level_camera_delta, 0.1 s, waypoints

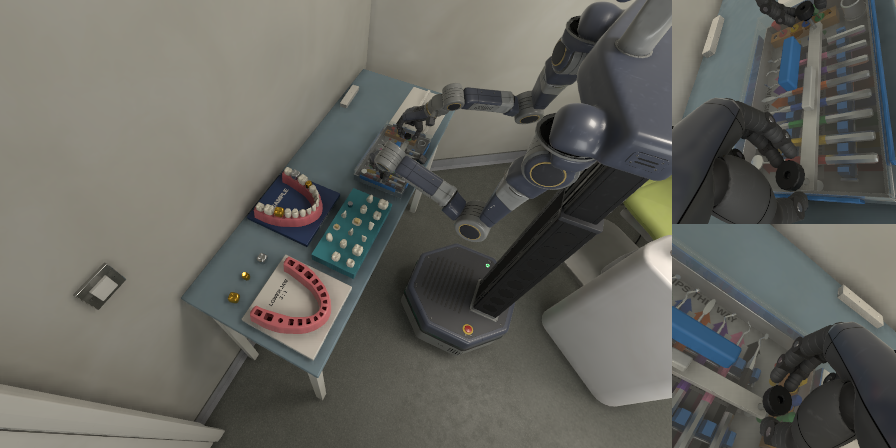R 275 951 1008, 0 100 0, -86 0 51, 31, tips 15 24 124, 24 69 125, 6 70 126, -10 40 66, -22 39 60. L 169 951 810, 0 100 -1, 0 -1 -100, 30, tips 15 -24 124, 24 -70 125, 6 -70 125, -10 -40 66, -22 -39 59. Base. Camera 1025, 0 84 54, 100 0 0

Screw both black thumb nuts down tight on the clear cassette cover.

R500500501500430500499t500500500i500500500m500499500r500500500l501500499 L501499501500427501499t500500500i500500500m500500500r500500499l501500499 B500500500
